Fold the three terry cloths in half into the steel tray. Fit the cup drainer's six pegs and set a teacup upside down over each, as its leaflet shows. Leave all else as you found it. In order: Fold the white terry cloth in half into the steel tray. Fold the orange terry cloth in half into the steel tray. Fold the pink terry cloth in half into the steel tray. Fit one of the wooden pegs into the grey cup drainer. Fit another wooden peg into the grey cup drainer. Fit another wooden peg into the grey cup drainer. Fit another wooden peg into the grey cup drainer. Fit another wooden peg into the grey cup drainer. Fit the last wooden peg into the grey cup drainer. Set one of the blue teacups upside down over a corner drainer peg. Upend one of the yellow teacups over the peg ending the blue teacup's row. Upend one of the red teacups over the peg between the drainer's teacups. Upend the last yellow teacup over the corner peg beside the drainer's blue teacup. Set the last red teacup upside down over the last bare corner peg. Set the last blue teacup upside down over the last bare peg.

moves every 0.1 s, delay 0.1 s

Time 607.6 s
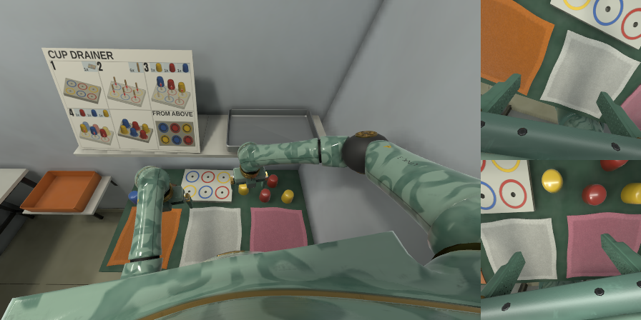C554 R508662329500600500599500516110e571576309 L437663308500600500599500517110e448613237 E491554

hold
E510499
E535496
E568492
E597489
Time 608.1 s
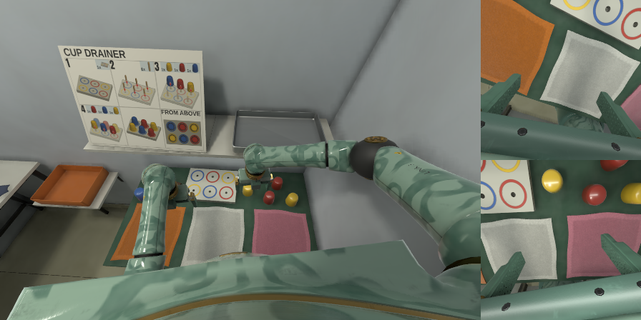C554 R516662328500600500600500508110e577576303 L444663313500600500600500509110e448613241 E496554

E611488
E606488
E581491
hold
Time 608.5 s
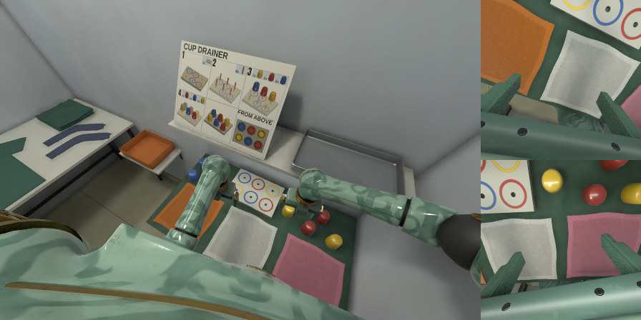C551 R557663311500600500593500463110e601577262 L486664329500600500594500465110e458614262 E522551

hold
hold
hold
hold
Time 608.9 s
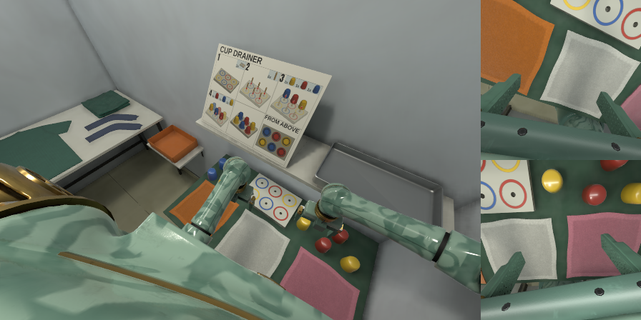C550 R566663304500600500588500453110e604578250 L497665330500600500589500454110e462615266 E528550

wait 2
E496500
E478499
E449499
E415498
E385497
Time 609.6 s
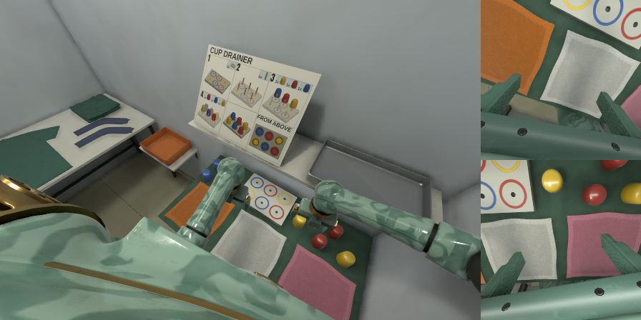C550 R560664309500600500592500460110e602578258 L489665329500600500592500462110e459615263 E523550

E363496
E352496
E353496
E366496
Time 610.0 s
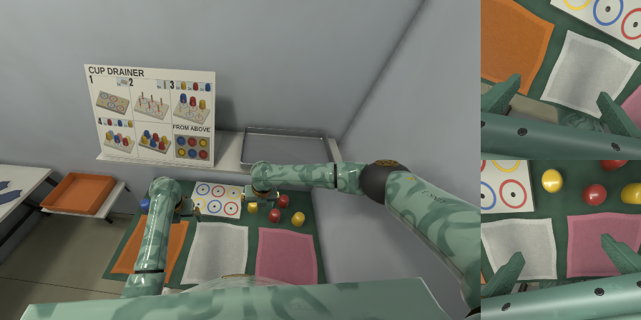C549 R510664328500600500599500514110e572578306 L439665308500600500599500515110e448615236 E492549

E388496
E420497
hold
hold
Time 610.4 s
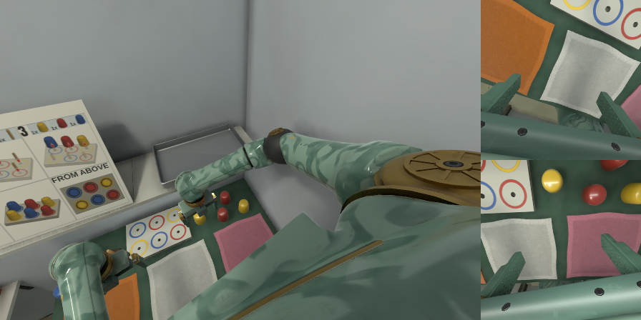C548 R459664319500600500579500561110e524578331 L408665266500600500578500562110e451615209 E462548

hold
hold
hold
hold
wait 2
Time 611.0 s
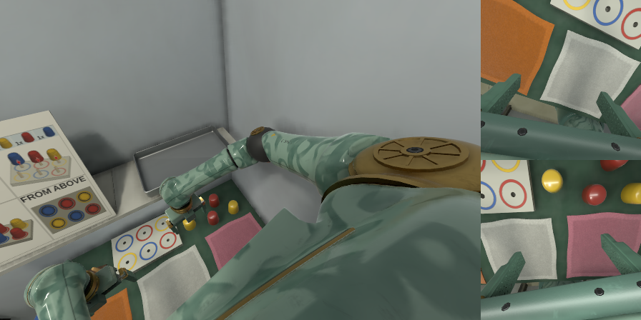C548 R453664316500600500574500567110e517578333 L405665260500600500574500568110e453615205 E458548

Le490501492
Le482502486
Le480501486
hold
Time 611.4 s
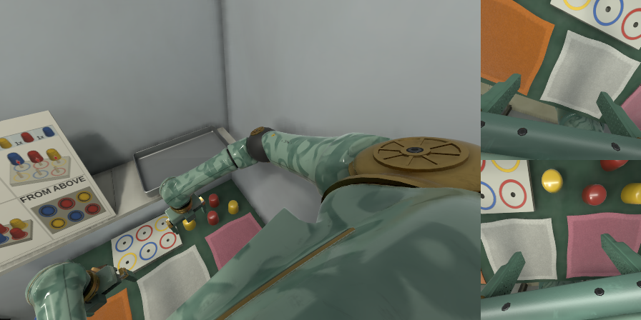C548 R453664316500600500574500567110e517578332 L405665260500600499574500568110e449616202 E458548

hold
hold
B500502499
B500509494
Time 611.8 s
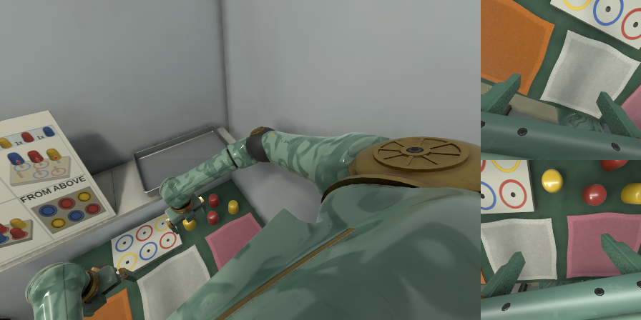C548 R453664316500600500574500567110e516578332 L405665259500600499574500568110e446616200 E458548

B501520486
B502531478
B503539472
R498499498 B504543469
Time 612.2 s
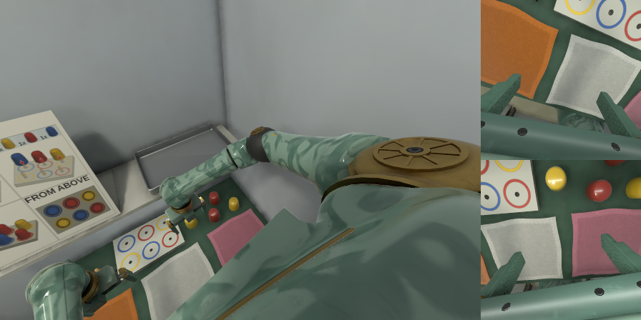C548 R453664316500600499574501567110e517578334 L405665259500600499574500568110e447616201 E458548

B504544469
B503541471
B502535475
B502525482
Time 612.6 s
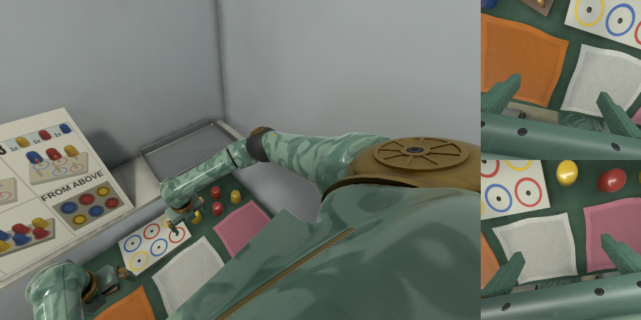C548 R453664316500600500574500567110e517578334 L405666260500600500574500568110e448616201 E458548

B501514491
hold
hold
hold
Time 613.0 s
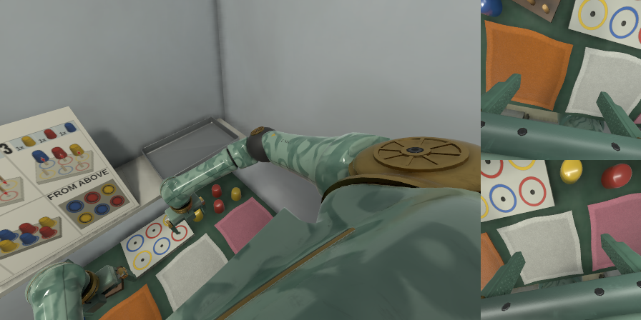C548 R453664316500600500574500567110e517578333 L405665260500600500574500568110e446616200 E458548

hold
hold
hold
hold
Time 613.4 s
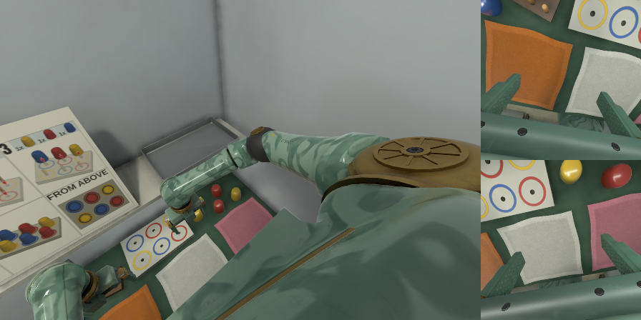C548 R453664316500600500574500567110e517578333 L405666260500600500574500568110e446616201 E458548

hold
E509503
E534509
E567516
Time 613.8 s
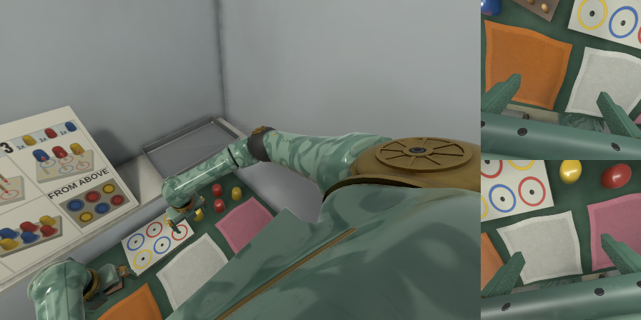C548 R454664317500600500576500565110e519578332 L406665262500600500575500566110e445616202 E459548

E598523
E616528
E617528
E600524
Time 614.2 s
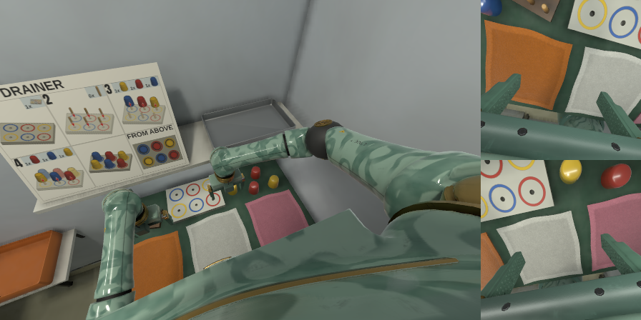C554 R493662329500600500595500530110e558576318 L427663298500600499595500531110e439614227 E483554

E568516
hold
hold
hold
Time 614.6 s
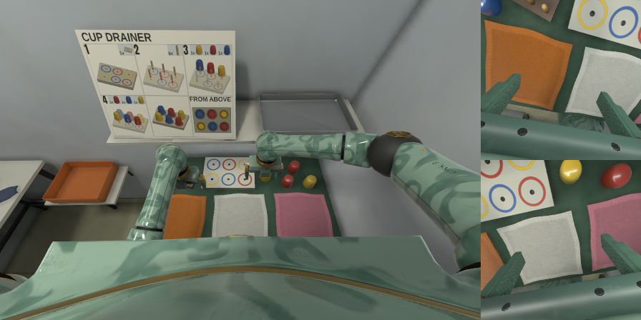C558 R522661328500600500600500501110e581575299 L449662318500600499600500502110e441612246 E500558

hold
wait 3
R498500498500499500500
R493500493499494501500e498506497
R485501486499486502500e497513492
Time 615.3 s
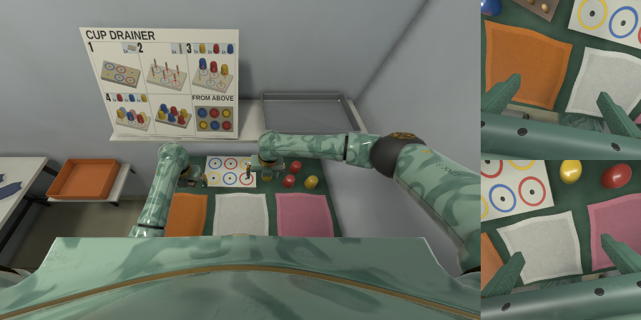C558 R523661328500600500600500501110e582575298 L450662318500600499600500501110e441612247 E500558

R478501478499477503500e495521487
R472501472499470505500e493527482
R469498470500466506500e492532476
R470495470502462506500e490536469
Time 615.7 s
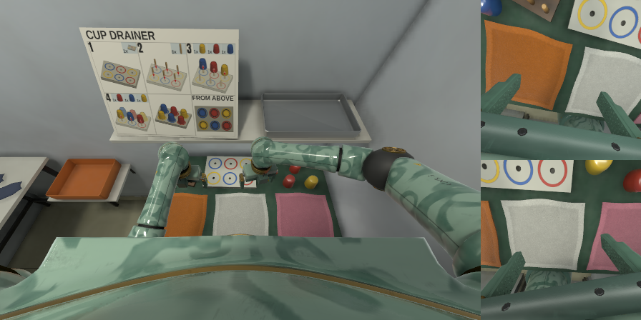C558 R514661319495600497594506532110e580583293 L450662318500600499600500501110e441612247 E500558

R475493473505461506500e490537463
R483492478506462506500e490536458
R494493483507464504500e490534453
R507495486507468501500e490530450
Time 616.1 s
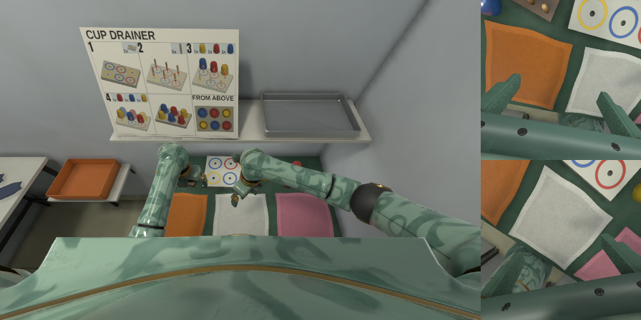C558 R504658308487599497560510579110e576599278 L450662318500600499600500501110e441612247 E500558

R519498489506472497500e491524449
R528501489505476495500e491519451
R534504489503480493500e493514454
R536505488501483492500e494510461
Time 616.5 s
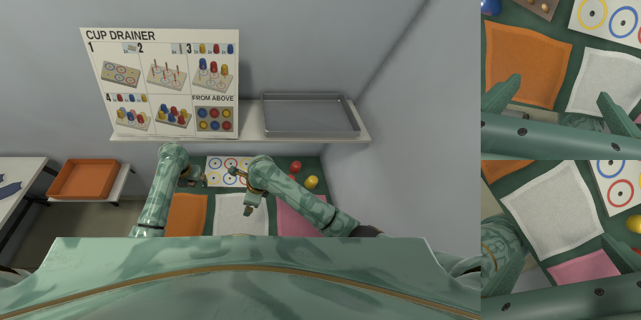C558 R510657303489599501521502598110e572609256 L450662318500600499600500501110e441612247 E500558

R532505488500487492500e495507469
R524504491500492494500e496504478
R514502495500496496500e497502487
hold
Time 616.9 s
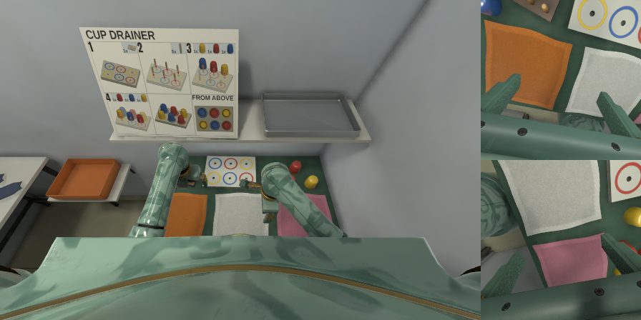C558 R524659298498600500501500600110e570613242 L450662318500600499600500501110e441612247 E500558

hold
R500500500
hold
hold
R500504499e500504501 L500504500e500504500
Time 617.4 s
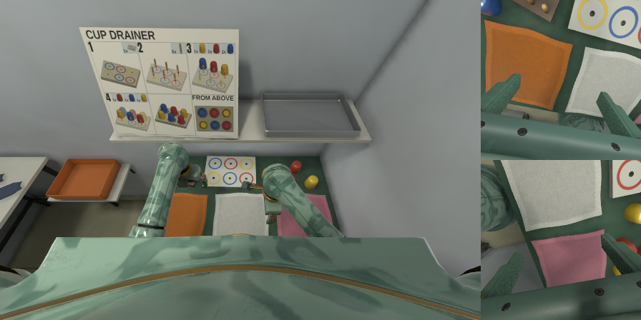C558 R525659298500600500500500600110e570613241 L450662318500600499600500501110e441612247 E500558

R500511500e501511501 L500511500e500511500
R500518500e502518502 L500518500e500518500
R500523500e503521502 L500524500e499521500
R500526500e503521502 L500527500e498521500
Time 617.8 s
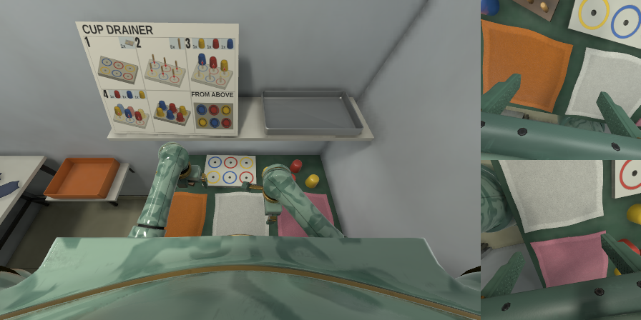C558 R525660298500600500500500600110e571613241 L450662318500600499600500501110e441612247 E500558

R500524500e502520502 L500523499e498521500
R499520499e501520501 L500519499e500521500
R500520499e501520501 L500520500e500521500
R500520500e501520501 L500520500e500521500
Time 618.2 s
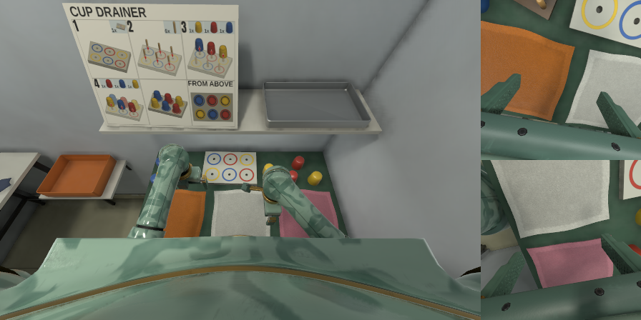C558 R525661297500600500500500600110e572612241 L450664317500600499600500501110e440612246 E500558

R500520500e501520502 L500520500e500521500
R500520500e501520502 L500520500e500521500
R500520500e502520502 L500520500e500521500
R500517500e501520502 L500518500e501521500
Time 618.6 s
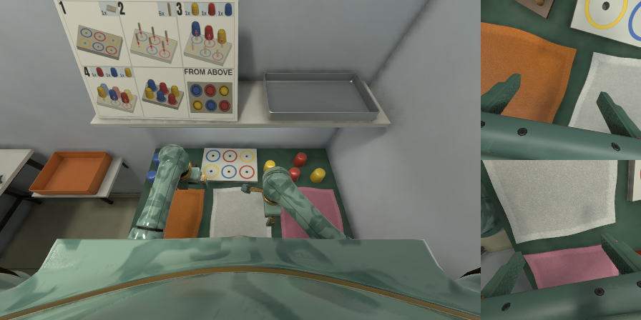C558 R525661296500600500500500600110e572612241 L450664317500600499600500501110e440613245 E500558

R500512500e500520501 L500513500e503521500
Re500512501 Le503512500
R500501500
hold
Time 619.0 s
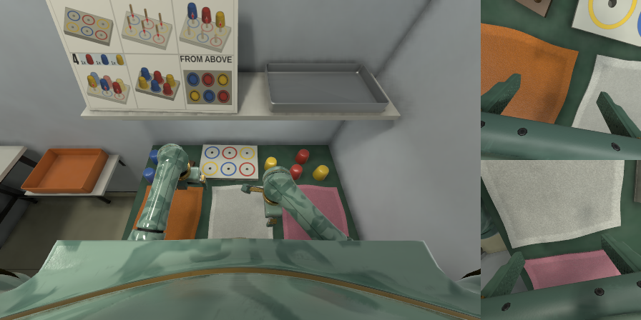C558 R525659295500600500500500600110e573612241 L450661316500600500600500501110e441613245 E500558

hold
hold
L501500498500502500500
L503500497500505500496
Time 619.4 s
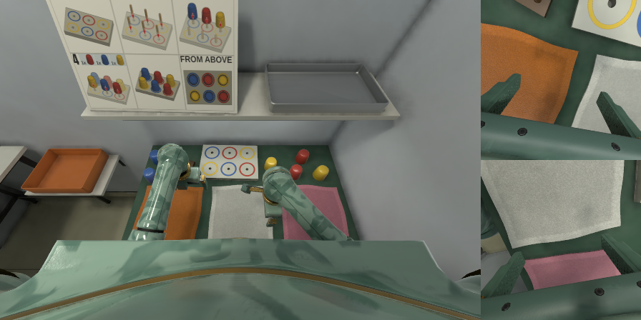C558 R525659296500600500500500600110e573612241 L450662316500600500600500501110e441613245 E500558

L504500496500508500500
L506500495500510500496
L507500493500512500500
L508500492500515500496
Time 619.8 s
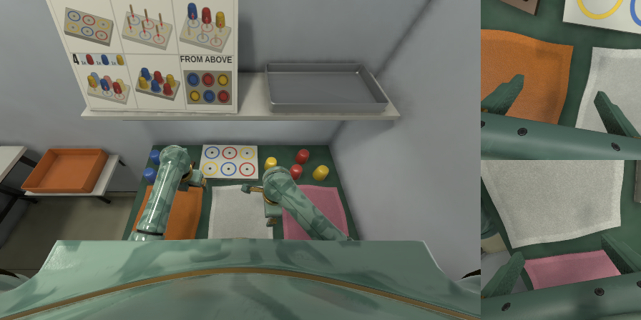C558 R525659296500600500500500600110e573612241 L453662314500600500599500488102e440613244 E500558

L509500492500516500500
L509500493500516500497
L509500493500516500500
L509500492500515500496
